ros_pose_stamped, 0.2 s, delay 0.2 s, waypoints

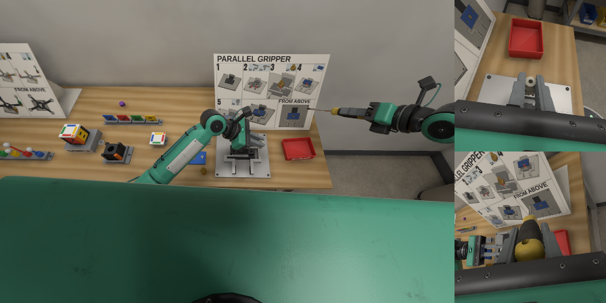R 495 -349 240, 60 51 -62, 17 -84 -52, 33. L 456 -101 99, 4 -82 -58, -100 -5 0, 15. Base. Head 4 63. Camera 117 2 677, 45 3 -89, 6 -100 0
right_pose: {position: {x: 0.4946, y: -0.3492, z: 0.2399}, orientation: {x: -0.900, y: 0.008, z: -0.332, w: 0.284}}
right_gripper: {position: 0.0326}
left_pose: {position: {x: 0.4562, y: -0.1013, z: 0.0987}, orientation: {x: 0.642, y: -0.613, z: 0.332, w: 0.319}}
left_gripper: {position: 0.0146}
base: {forward: 0.0000, left: 0.0000, turn_left: 0.000}
head: {pan: 0.062, tilt: 1.100}

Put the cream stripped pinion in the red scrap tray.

right_pose: {position: {x: 0.4943, y: -0.3488, z: 0.2406}, orientation: {x: -0.899, y: 0.009, z: -0.334, w: 0.282}}
right_gripper: {position: 0.0002}
left_pose: {position: {x: 0.4640, y: -0.1588, z: 0.1000}, orientation: {x: 0.643, y: -0.612, z: 0.333, w: 0.318}}
left_gripper: {position: 0.0000}
base: {forward: 0.0004, left: -0.0005, turn_left: 0.000}
head: {pan: 0.060, tilt: 1.098}
